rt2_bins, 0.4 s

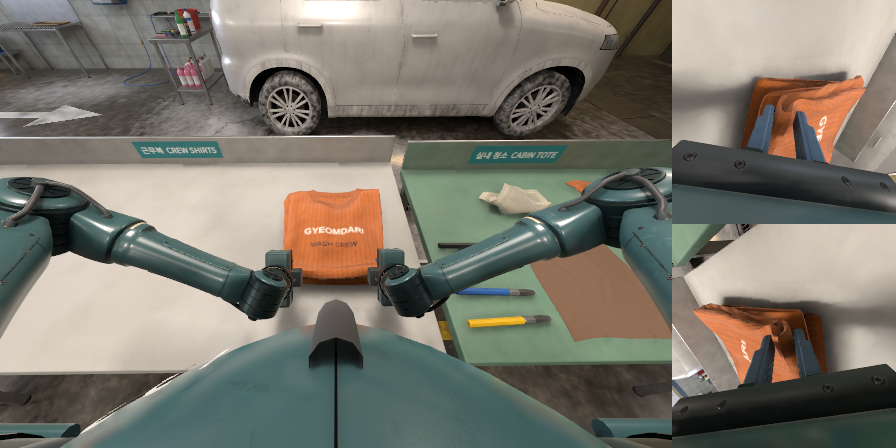R 417 -111 888, 67 2 -74, -74 -1 -67, 25. L 414 118 888, 67 2 -74, 74 1 67, 25. Base. Head 0 48. Camera 108 0 1392, 67 0 -74, 0 -100 0

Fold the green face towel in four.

0 122 128 130 128 132 129 181 121 128 129 128 132 128 180 128 128 128 128 128
